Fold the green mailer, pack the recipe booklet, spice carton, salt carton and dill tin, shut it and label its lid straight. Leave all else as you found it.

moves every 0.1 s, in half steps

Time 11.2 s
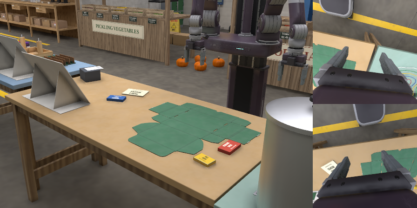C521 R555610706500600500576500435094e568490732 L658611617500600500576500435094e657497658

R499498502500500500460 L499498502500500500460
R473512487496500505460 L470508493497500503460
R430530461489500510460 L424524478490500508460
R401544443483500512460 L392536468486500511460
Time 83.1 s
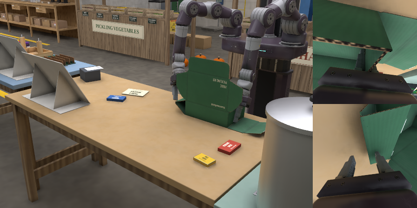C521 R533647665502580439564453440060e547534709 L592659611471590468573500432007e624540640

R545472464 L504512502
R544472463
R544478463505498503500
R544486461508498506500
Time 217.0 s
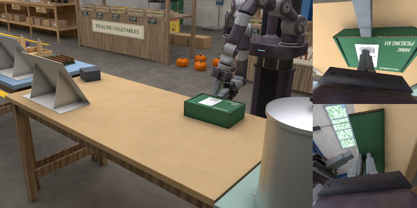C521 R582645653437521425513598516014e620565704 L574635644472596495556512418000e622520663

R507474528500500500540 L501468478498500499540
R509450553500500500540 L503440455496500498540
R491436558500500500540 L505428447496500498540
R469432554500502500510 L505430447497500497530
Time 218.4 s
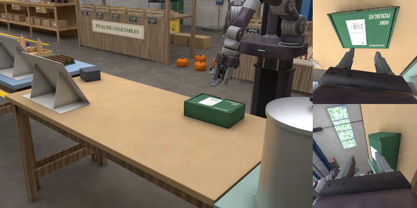C521 R575624670437521425514598516060e612544711 L575613626474596492556508418060e631509658

hold
hold
hold
hold
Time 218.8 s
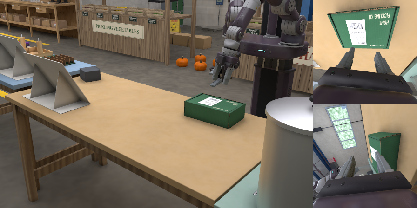C521 R575624670437521425514598516060e612544711 L575613626474596492556508418060e631509658

hold
hold
hold
hold
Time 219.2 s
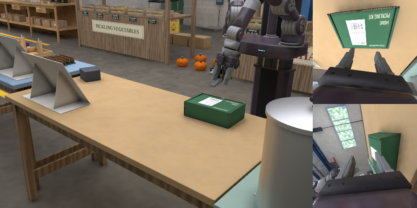C521 R575624670437521425514598516060e612544711 L575613626474596492556508418060e631509658

done
